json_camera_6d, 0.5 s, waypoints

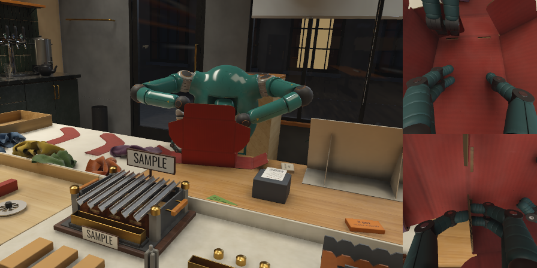R -84 94 1528, 1 100 8, 100 0 -8, 0, tips 0 -8 128, 12 6 131, -12 7 129. L 33 100 1559, -70 68 22, 15 -16 98, 59, tips 0 39 145, 12 -38 147, -12 -36 147. Base. Camera 530, 4 -96 -26
{"right": {"position": [-0.084, 0.094, 1.528], "rotation": [0.080, -0.084, 0.993, 0.997, 0.000, -0.080], "gripper": 0.000, "thumb": [0.000, -0.008, 0.128], "index": [0.012, 0.006, 0.131], "middle": [-0.012, 0.007, 0.129]}, "left": {"position": [0.033, 0.100, 1.559], "rotation": [-0.702, -0.712, -0.006, 0.153, -0.159, 0.975], "gripper": 0.059, "thumb": [0.000, 0.039, 0.145], "index": [0.012, -0.038, 0.147], "middle": [-0.012, -0.036, 0.147]}, "base": [0.000, 0.000, 0.000]}

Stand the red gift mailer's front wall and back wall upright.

{"right": {"position": [-0.085, 0.101, 1.532], "rotation": [0.080, -0.091, 0.993, 0.997, -0.002, -0.081], "gripper": 0.000, "thumb": [0.000, 0.001, 0.122], "index": [0.012, -0.003, 0.125], "middle": [-0.012, -0.001, 0.126]}, "left": {"position": [0.038, 0.105, 1.558], "rotation": [-0.715, -0.699, -0.007, 0.147, -0.161, 0.976], "gripper": 0.058, "thumb": [0.000, 0.038, 0.146], "index": [0.012, -0.038, 0.147], "middle": [-0.012, -0.037, 0.147]}, "base": [0.000, 0.000, 0.000]}
